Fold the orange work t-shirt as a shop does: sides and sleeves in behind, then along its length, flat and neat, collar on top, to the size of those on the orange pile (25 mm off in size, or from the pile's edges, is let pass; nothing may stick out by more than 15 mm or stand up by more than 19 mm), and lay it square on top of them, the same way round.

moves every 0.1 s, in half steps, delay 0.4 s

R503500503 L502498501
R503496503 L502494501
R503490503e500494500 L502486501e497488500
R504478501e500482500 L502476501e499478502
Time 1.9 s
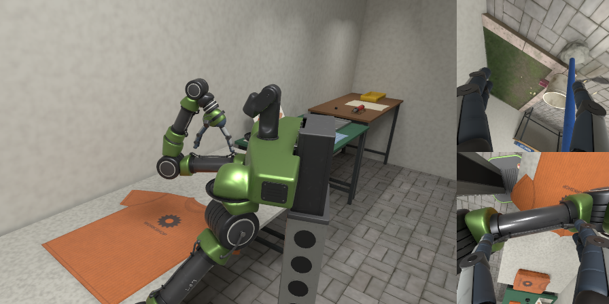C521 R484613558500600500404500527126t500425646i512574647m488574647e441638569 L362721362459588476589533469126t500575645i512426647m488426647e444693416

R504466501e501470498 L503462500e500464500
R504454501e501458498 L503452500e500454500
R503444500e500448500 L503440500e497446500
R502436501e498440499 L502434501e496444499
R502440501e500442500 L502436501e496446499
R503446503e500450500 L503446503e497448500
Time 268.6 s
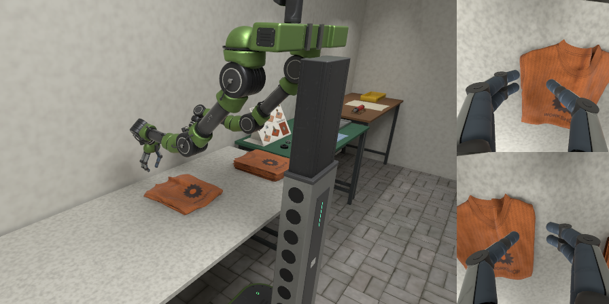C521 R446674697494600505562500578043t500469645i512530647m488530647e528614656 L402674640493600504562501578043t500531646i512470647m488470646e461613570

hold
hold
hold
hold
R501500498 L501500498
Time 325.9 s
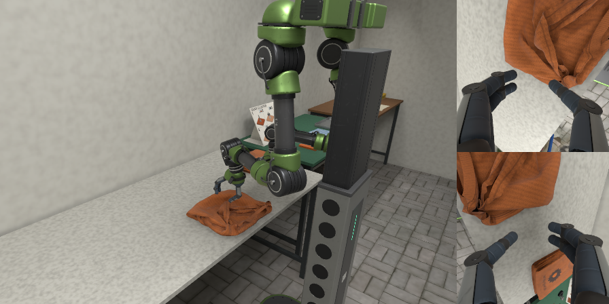C521 R542672628460586531432450553049t500466645i512533646m488533646e631611586 L497675575466591524584541464051t500535645i512466646m488466646e544615494

R515498537503500503500 L509514548503472484500m500499500
R514498536 L509512548503474484500
R514498533 L509512542502476486500
R514498530502500501500 L507510538502478486500t500501500m500499500
R510498525 L507508532502480489500
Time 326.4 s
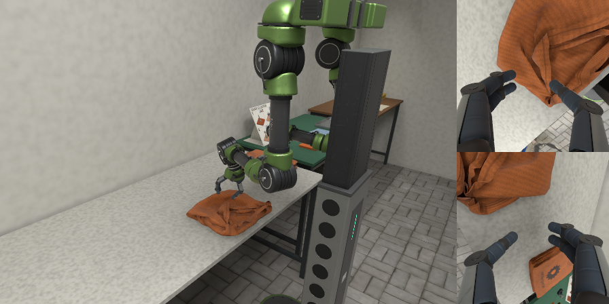C521 R544672636460586531433449553049t500466645i512533646m488533646e629611582 L499679585472594519593532481054t500536645i512465646m488465646e540616501

R509498521 L506506526502484491500
R505498512 L504504517502490494500
hold
hold
hold
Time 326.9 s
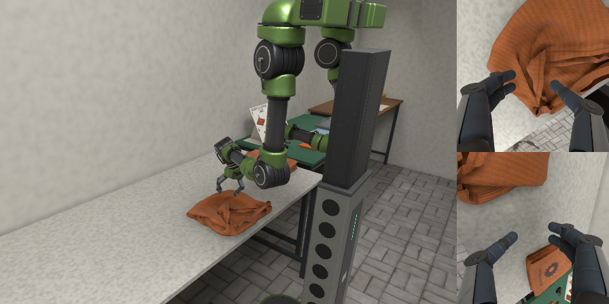C521 R547672643459585532433448553049t500466645i512533646m488533646e626612579 L500681593479596516598522498055t500537645i512465646m488465646e536617508

hold
hold
hold
L503500497
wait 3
L500506497
L498514499498500499500
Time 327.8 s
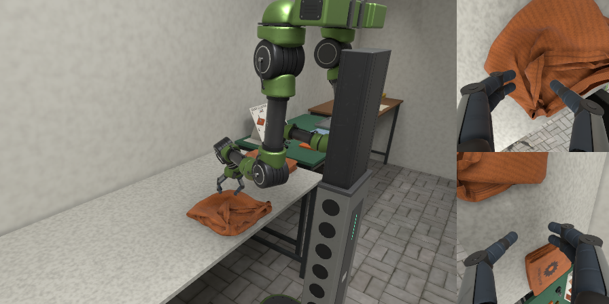C521 R547671644459585532433447553049t500466645i512533646m488533646e625612579 L501682595480597516598520501055t500537645i512465646m488464646e535617510

L497524497
L496530499498500499500i500499500m500499500
L496538499498500499500
L496540499498500499500
L496544499498500499500
L496546499498500499500t500501500i500499500
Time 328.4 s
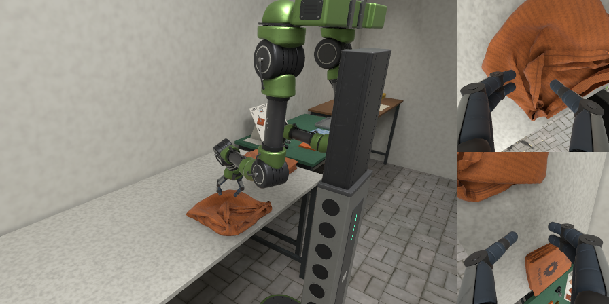C521 R547671644459585533433447553049t500466645i512533646m488533646e625612579 L500684595480597515598520501055t500537645i512465646m488464646e535617510

L496546499498500499500
L496544499497500497500
L496540499
L497538497
L497532497500500497500
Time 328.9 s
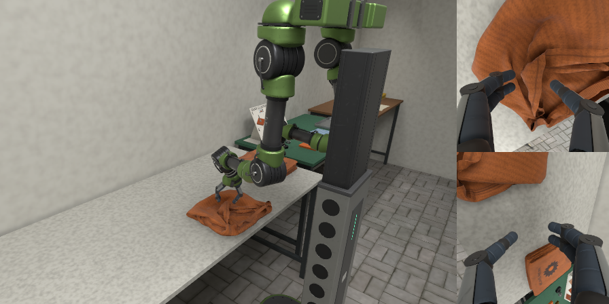C521 R547671644459585533433447553049t500466645i512533646m488533646e625612579 L499694595482597514598518501056t500537645i512464646m488464646e533617513

L497526497
L498516499
hold
hold
Lt500496500i500504500m500504500
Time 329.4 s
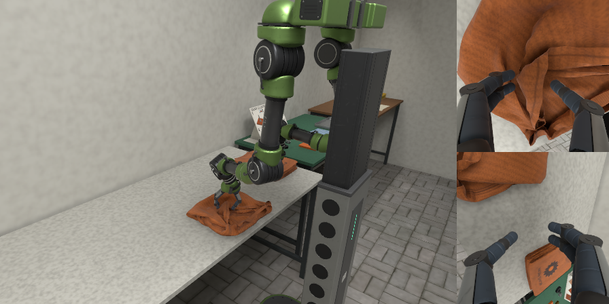C521 R547671644459585532433447553049t500466645i512533646m488533646e625612579 L498702595484598513599516501057t500537645i512464646m488464646e531617517

Lt500488500i500512500m500512500
hold
Lt500497500i500502500m500502500
Lt500486496i500511498m500511498
Lt500474490i500520494m500521494
Lt500467484i500527490m500527490
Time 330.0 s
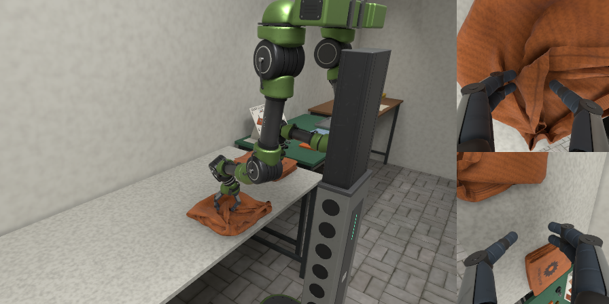C521 R547671644459585532433447553049t500466645i512533646m488533646e625612579 L498703595484598513599516501043t500531645i512470646m488470646e531616517

Lt500475487i500522491m500522491
Lt500486494i500515495m500515495
Li500515495
Lt500486494i500516495m500514495
Lt500484492i500517493m500516493
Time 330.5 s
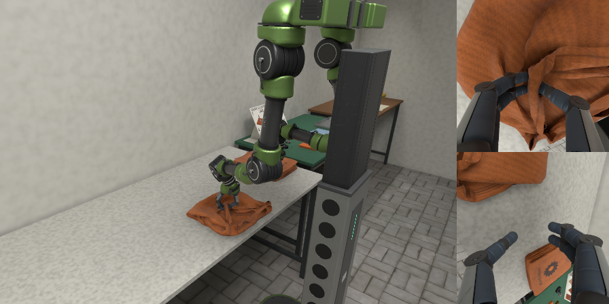C521 R547671644459585532433447553049t500466645i512533646m488533646e625612579 L498703595484598513599516501000t500505637i512490641m488491641e531616517

Lt500483491i500518492
Li500519491m500517491
Lt500482490
Lm500518491
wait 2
L499492502500502503500t500482489i500520490
L496482505502502504500
L493474508503504505500
L491468511505504507500
L488462511505506510500
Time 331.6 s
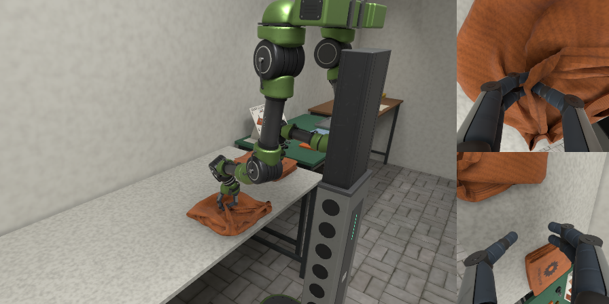C521 R547671644459585532433447553049t500466645i512533646m488533646e625612579 L498703595484598513599516501000t500503639i512491644m488493644e531616517

L487458512505506510500
L485454514505508510500t500481489
L484452518506508511500
L484450518505508512500m500519490
L484450515505506512500
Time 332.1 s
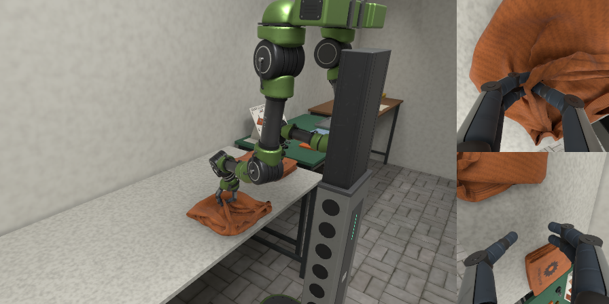C521 R547671644459585532433447553049t500466645i512533646m488533646e625612579 L496697597479597516598521498000t500503639i512491644m488493644e531617516

L484452515505506512500i500521490
L485454514505506510500
L487456515505506510500
L488460514505506510500
L489466509503506508500
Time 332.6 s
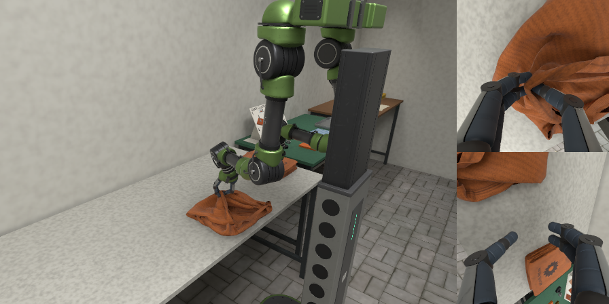C521 R547671644459585532433447553049t500466645i512533646m488533646e625612579 L492686601472594521595530494000t500503639i512491644m488492644e532617515

L491472508503504505500
hold
L497490503
hold
hold
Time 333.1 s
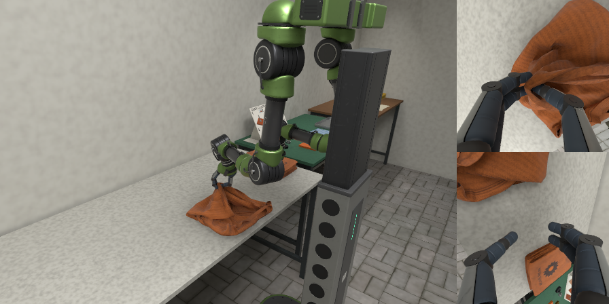C521 R547671644459585532433447553049t500466645i512533646m488533646e625612579 L489679604468591525593536491000t500503640i512491645m488493644e532617515

hold
hold
hold
hold
hold
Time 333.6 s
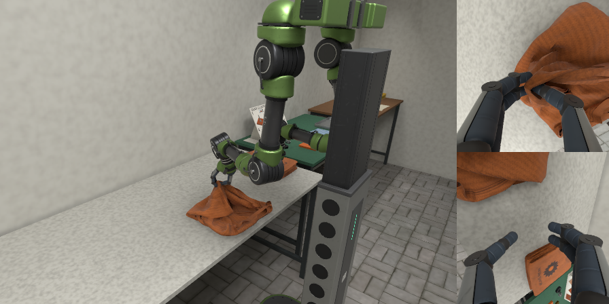C521 R547671644459585532433447553049t500466645i512533646m488533646e625612579 L489678604467591526593536491000t500503640i512491645m488493644e532617516

hold
L497488500502502504500
L492476503503504505500
L486464507505508507500
L484458510506508508500
L478452513506510511500
L477450514506510511500
L474446515508510512500
L473442516508512512500
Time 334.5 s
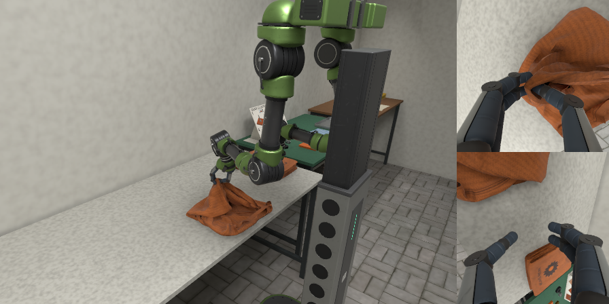C521 R547671644459585532433447553049t500466645i512533646m488533646e625612579 L487674605465589528591539489000t500503640i512491645m488493644e532617516

L472440518508512512500
L470438519508512512500
L467438519509512513500
L466438521509512513500
L463438521508514515500
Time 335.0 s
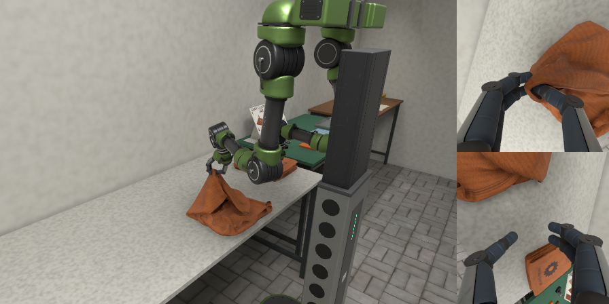C521 R547671644459585532433447553049t500466645i512533646m488533646e625612579 L481663609461585536587547484000t500503640i512491645m488493644e531617517

L465440522508514515500
L465440522508514515500
L463440524508512515500
L463444521507512517500
L465446522507512517500
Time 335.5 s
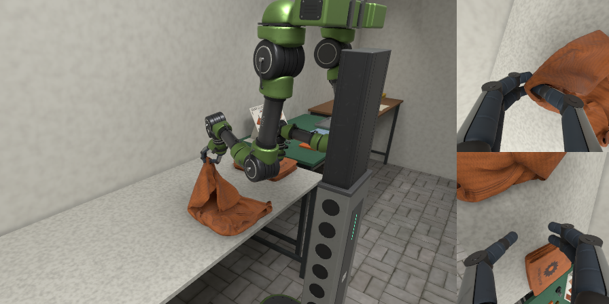C521 R547671644459585532433447553049t500466645i512533646m488533646e625612579 L474650614457578545580556479000t500503639i512491645m488493644e529616520

L466450521505512515500
L466450521507512514500
L467456519505510512500
L470460519506510511500
L474464517505508510500
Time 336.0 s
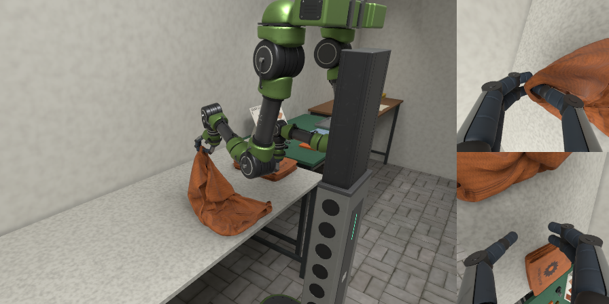C521 R547671644459585532433447553049t500466645i512533646m488533646e625612579 L466638619453571553571566475000t500503639i512491645m488493644e525615525

L477470514505506510500
L485478508
L493488502502502504500
hold
L501498498
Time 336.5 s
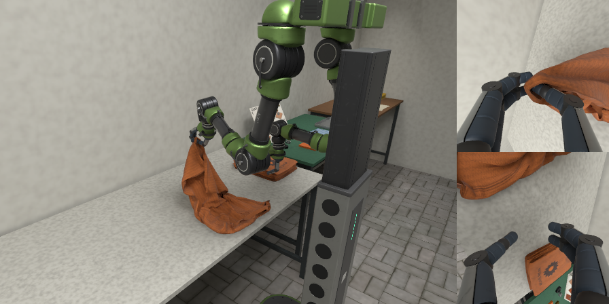C521 R547671644459585532433447553049t500466645i512533646m488533646e625612579 L459629624452565559564572473000t500503639i512491645m488493644e521614530

hold
hold
hold
hold
hold
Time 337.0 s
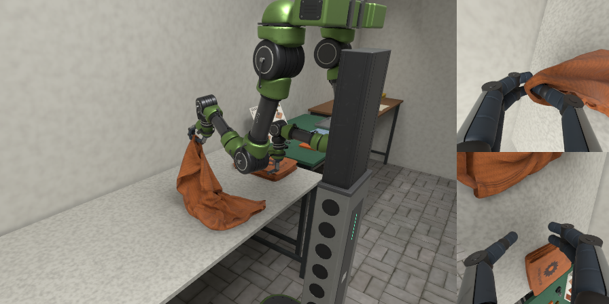C521 R547671644459585533433447553049t500466645i512533646m488533646e625612579 L458627625451563560562574473000t500503639i512491645m488493644e520614531

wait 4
R491488498503500503500 L495500503
R481476497506498505500 L487504509
R470462495509496508500 L474506517
R463452494512496508500 L468508522499500502500
R454444495513494509500 L462510525500500503500
R448438492513494509500 L460512528499500504500
R446432493515494510500 L455512530
R441428492516494512500 L453512533
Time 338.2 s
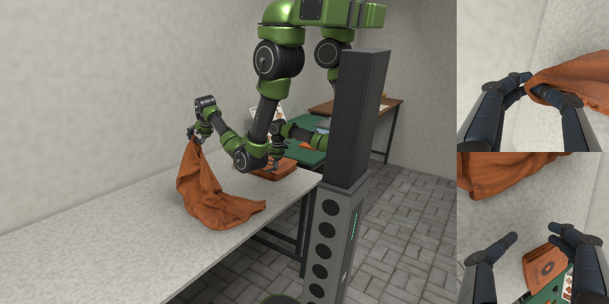C521 R545668644457583534434445551049t500466645i512533646m488533646e625612580 L456628626451563560562574473000t500503639i512491645m488493644e519613533

R441426492516492512500 L451512532500500503500
R440426493516492512500 L451512532499500504500
R443430493516492512500 L453512533
R443432493516494512500 L454512532499500504500
R448438492515494510500 L458510530
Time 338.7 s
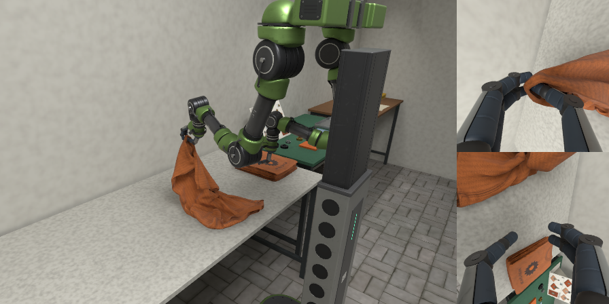C521 R534655643450576541436436542049t500466645i512533646m488533646e625613585 L447631633450562560560575472000t500503639i512491645m488493644e513610539

R453442494513494509500 L462508525
R460450494512494508500 L469506521500500503500
R468458494510496506500 L474504517
R480474496 L487504509
R493486496
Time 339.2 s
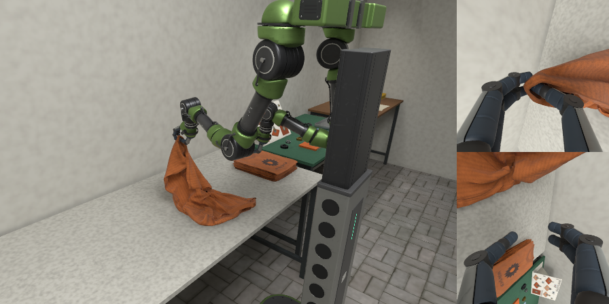C521 R521640642442567547440426530049t500466645i512533646m488533646e620615592 L436634640448562560558576472000t500503639i512491645m488493644e507606546

hold
L501498498
hold
hold
hold
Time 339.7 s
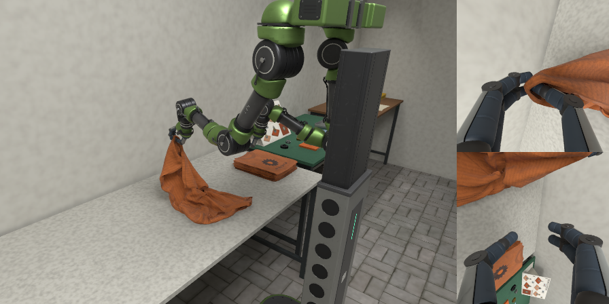C521 R514633641438562549442422524049t500466645i512533646m488533646e616616594 L431636644448561560558577472000t500503639i512491645m488493644e504603549

hold
R501504498 L503502497
R501516498e498516499 L503514497e499516502
R501532498e497534500 L503530497e499532502
R501548498e498548499 L501548498e497546503
R501560498e501552498 L501560498e499552502
R501562498e503552500 L501562498e499552502
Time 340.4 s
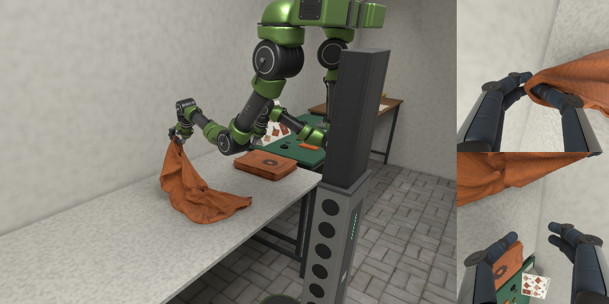C521 R515633641438561549442422524049t500466645i512533646m488533646e616616594 L431636644448561560558577472000t500503639i512491645m488493644e504603549

R501558498e501552498 L501558498e499552502
R501552498e500552500 L501552498e499550502
R501546498e497552500 L501546498e497550503
R501546498e497552500 L501546498e497550503
R500546497e497552500 L501546498e497550503
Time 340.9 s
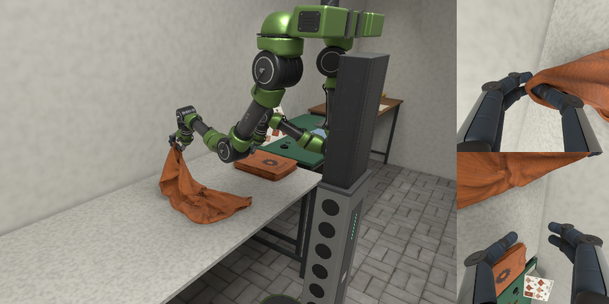C521 R515643641438562549442422524049t500466645i512533646m488533646e617624594 L431646644448561560558577472000t500503639i512491645m488493644e504612549

R500552497e500552500 L501550498e499550502
R501550498e500552500 L503550497e499550502
R501550498e500552500 L503550497e499550502
R501546498e497552500 L503548497e499550502
R501544498e497552500 L501544498e497550503
